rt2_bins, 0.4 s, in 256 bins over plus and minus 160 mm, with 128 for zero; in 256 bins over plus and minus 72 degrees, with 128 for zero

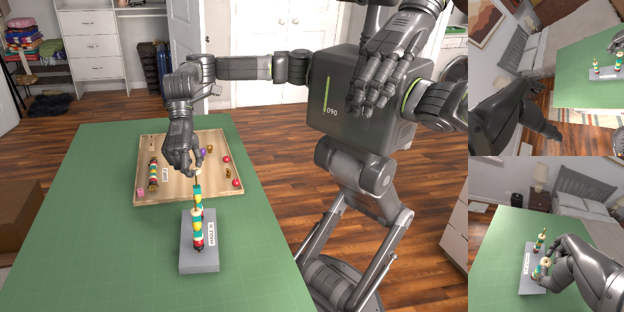R 512 -115 183, -18 25 -95, 81 58 0, 11, tips 17 28 107, 18 64 108, 6 44 68, -10 41 60, -22 40 55. L 363 218 439, 0 0 -100, -100 0 0, 96, tips 15 12 123, 21 -106 124, 4 -106 125, -13 -107 122, -28 -104 102. Base. Camera 887 484 643, -55 -66 -51, -77 64 0

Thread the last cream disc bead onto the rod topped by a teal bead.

0 128 128 103 128 128 128 234 128 128 128 128 128 128 128 128 128 128 128 128 128 128 128 128 128 128 128 128 128 0 128 128 128 128 128 128 128 128 128 128 128 128 128 128 128 128 128 128
